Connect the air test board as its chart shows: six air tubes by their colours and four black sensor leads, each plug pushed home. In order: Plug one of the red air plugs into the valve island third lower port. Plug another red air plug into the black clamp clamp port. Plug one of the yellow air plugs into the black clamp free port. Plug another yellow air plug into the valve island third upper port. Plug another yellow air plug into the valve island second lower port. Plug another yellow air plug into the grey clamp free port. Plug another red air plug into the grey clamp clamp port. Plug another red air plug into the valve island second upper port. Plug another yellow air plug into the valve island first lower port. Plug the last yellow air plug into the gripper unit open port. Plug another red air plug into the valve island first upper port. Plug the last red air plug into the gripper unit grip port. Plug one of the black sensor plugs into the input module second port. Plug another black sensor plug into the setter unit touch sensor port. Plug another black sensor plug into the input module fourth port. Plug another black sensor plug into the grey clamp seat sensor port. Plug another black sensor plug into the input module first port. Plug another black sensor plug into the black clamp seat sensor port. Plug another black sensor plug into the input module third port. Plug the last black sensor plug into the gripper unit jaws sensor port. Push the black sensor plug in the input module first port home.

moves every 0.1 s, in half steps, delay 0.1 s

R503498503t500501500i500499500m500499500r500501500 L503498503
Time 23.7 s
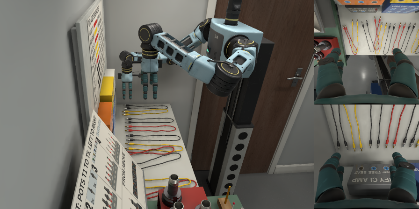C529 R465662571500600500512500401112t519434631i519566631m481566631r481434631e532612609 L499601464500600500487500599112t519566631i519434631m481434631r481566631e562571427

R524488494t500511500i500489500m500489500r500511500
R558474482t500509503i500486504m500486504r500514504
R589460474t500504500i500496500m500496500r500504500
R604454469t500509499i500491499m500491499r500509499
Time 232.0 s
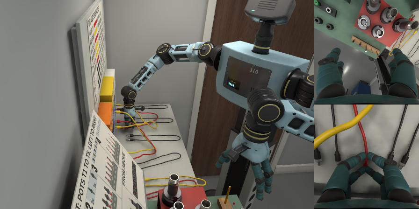C529 R472701538502600501522500402000t519492633i519508632m481502629r481491629e522598570 L566615364500600500440500580112t519566631i519434631m481434631r481566631e639585362

Rr500502499
Rt500511495
R489502498i500487494
R466506494
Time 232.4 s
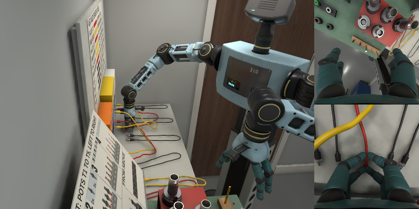C529 R472701538502600501522500402000t519492633i519509633m481503629r481490629e522598570 L567615364500600500440500580112t519566631i519434631m481434631r481566631e639585362

R454508492
R453510493
R466510494t500508496i500490495m500499499r500501499e484520467
R483508498t500498498i500500497m500508501r500496501
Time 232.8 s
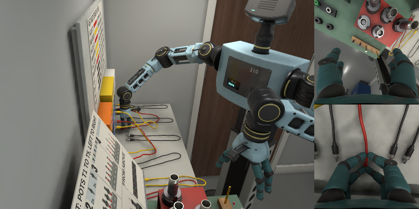C529 R464703537503600500521500402000t519492633i519509633m481503629r481490629e519603564 L567615364500600500440500580112t519566631i519434631m481434631r481566631e639585362

R493508499t500489499i500510499m500516502r500490502
R500510500t500488499i500510499r500491502
R503510500t500489500i500511500m500513501r500492502
R503508500
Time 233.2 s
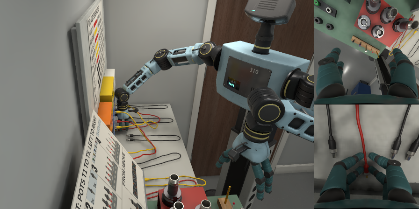C529 R463704537503600500522500402014t519484632i519514631m481514631r481483630e518604562 L567615364500600500440500580112t519566631i519434631m481434631r481566631e639585362

R503508500t500498500m500503500
R503510500r500499500
R503512500
R502514501
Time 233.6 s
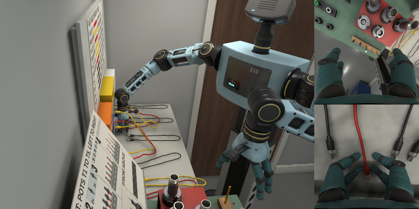C529 R463705537502600501521500402025t519479631i519521631m481520631r481480631e518605561 L567615364500600500440500580112t519566631i519434631m481434631r481566631e639585362

R502514501
hold
hold
R499508502r500499501
R499502502m500501501
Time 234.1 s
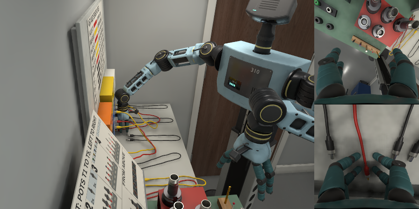C529 R463705537502600501521500402025t519479631i519521631m481520631r481480631e518605561 L567615363500600500440500580112t519566631i519434631m481434631r481566631e639585362

R497508500
R497514500
hold
Rm500501501
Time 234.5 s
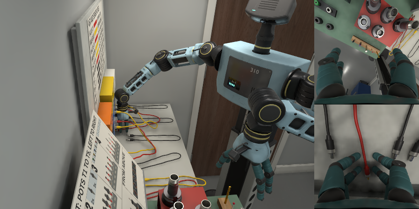C529 R462705537502600501521500402025t519479631i519521631m481520631r481480631e518605561 L567615364500600500440500580112t519566631i519434631m481434631r481566631e639585362

Rr500498501
Rt500506500i500495500m500496501r500504501
hold
Ri500495500
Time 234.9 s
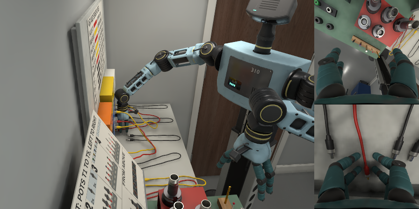C529 R462705537501600501521500402025t519479631i519520631m481520631r481480631e518605561 L567615363500600500440500580112t519566631i519434631m481434631r481566631e639585362

Rt500506500i500495500m500495500r500506500
Ri500495500m500494500
Ri500495500r500507500
Ri500497500m500494500
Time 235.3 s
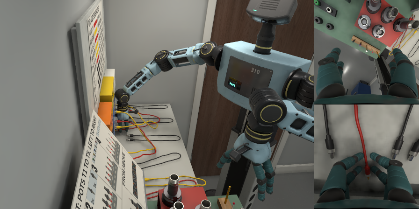C529 R462705537501600501521500402011t519487631i519514631m481518631r481481632e518605561 L567615363500600500440500580112t519566631i519434631m481434631r481566631e639585362

Rm500494500
R503516503t500501499m500496499r500505499
Rt500509496i500489495m500487495r500513495
Rt500515493i500480490m500478490r500523490
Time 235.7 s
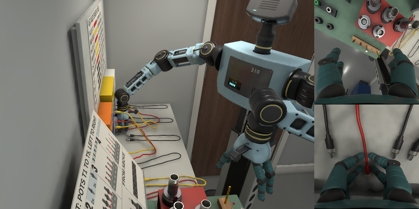C529 R462705537501600501521500402006t519489631i519511631m481516632r481483632e518605561 L567615363500600500440500580112t519566631i519434631m481434631r481566631e639585362

Rt500515493i500478488m500476488r500526488
Rt500513494i500480490m500481491r500521491
Rr500521491
Ri500481490m500482491r500520491
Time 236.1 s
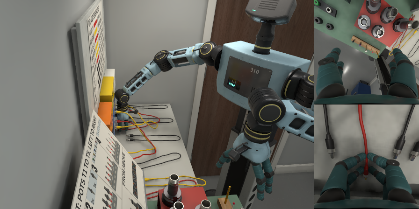C529 R462706537501600501521501402000t519492630i519508630m481511629r481487630e518605561 L567615364500600500440500580112t519566631i519434631m481434631r481566631e639585362

R504508498
R504504498
R504498498
R506492500
R517488502
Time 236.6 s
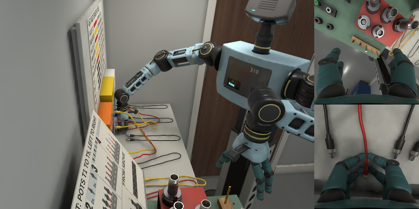C529 R462706537502600501521500402000t519492630i519508630m481511629r481487630e518605561 L567615364500600500440500580112t519566631i519434631m481434631r481566631e639585362

R531482504r500520491
R552476508
R562474509
R550480507
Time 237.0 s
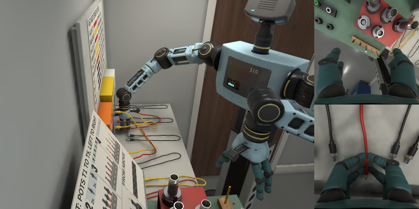C529 R466703537502600501522500402000t519492630i519508630m481511630r481487630e519601565 L567615364500600500440500580112t519566631i519434631m481434631r481566631e639585362

hold
hold
hold
hold
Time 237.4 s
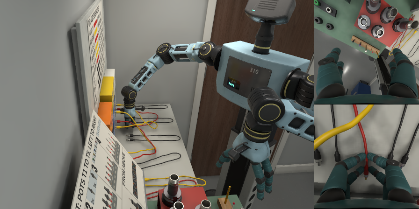C529 R472701538502600501522500402000t519492630i519508630m481511630r481487630e521597569 L567615364500600500440500580112t519566631i519434631m481434631r481566631e639585362

hold
R503490500
R503482500t500517491i500475485m500475486r500526486
R502478501t500518490i500473484m500474485r500528485
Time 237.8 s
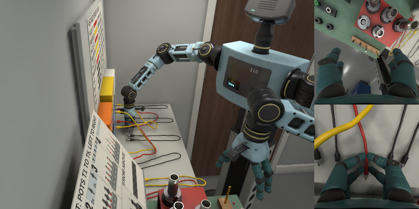C529 R472701538502600501522500402000t519492630i519508630m481511630r481487630e521597570 L567615364500600500440500580112t519566631i519434631m481434631r481566631e639585362

R503476500t500519490i500473483r500528484
R506476500
R510476501m500473484
hold
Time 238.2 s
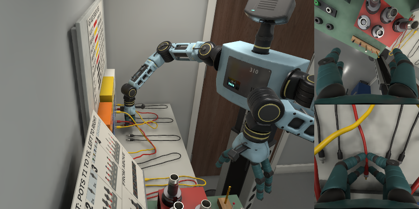C529 R472697538502600501521500402000t519492630i519507630m481511630r481488630e522595571 L567615364500600500440500580112t519566631i519434631m481434631r481566631e639585362

hold
hold
R502498501
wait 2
R484520500t500517491i500476486m500476487r500525487
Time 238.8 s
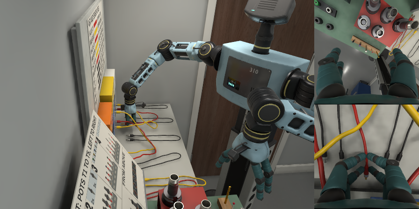C529 R473695538502600501522500402000t519492630i519507630m481511630r481488630e522593572 L567615364500600500440500580112t519566631i519434631m481434631r481566631e639585362

R466540497t500515493i500479488m500478489r500523489
R454552495t500514493i500480489m500480490r500521490
R453548493500500500500t500513494i500481490m500481491r500520491
R467534495i500482490m500481491r500519491
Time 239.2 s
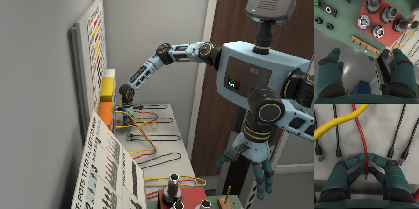C529 R469700538503600500522500402000t519492630i519508630m481511630r481488630e520599568 L567615364500600500440500580112t519566631i519434631m481434631r481566631e639585362

R484520497t500512494m500482491r500518491
Rt500507496i500489494m500488494r500513494
Rt500496500i500502499m500500499r500501499
Rt500489501i500512501m500508501r500493501
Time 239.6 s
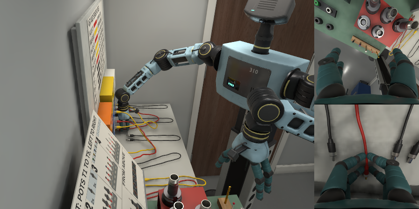C529 R464705537503600500522500402000t519491630i519508630m481512630r481488630e519604563 L567615364500600500440500580112t519566631i519434631m481434631r481566631e639585362

Rt500488501i500513501m500509501r500491501
Rt500490501m500509501r500491501
Rt500496501m500505501r500495501
Rt500499500m500501500r500497500
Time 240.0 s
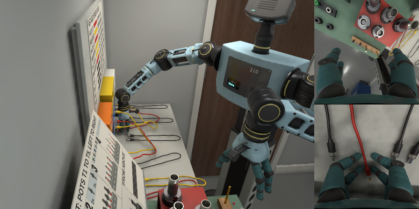C529 R464705537503600500522500402022t519480631i519519631m481519631r481481631e519604563 L567615364500600500440500580112t519566631i519434631m481434631r481566631e639585362

Rr500498500
hold
Rr500499500
R497498500r500501500
R493500499i500499500
R493504499
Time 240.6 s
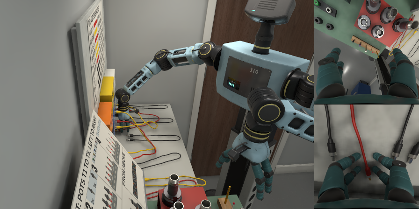C529 R464705537503600500522500402026t519479631i519521631m481521631r481478631e519604563 L567615364500600500440500580112t519566631i519434631m481434631r481566631e639585362

R496510499
R498514499
R500516500
Rr500500501
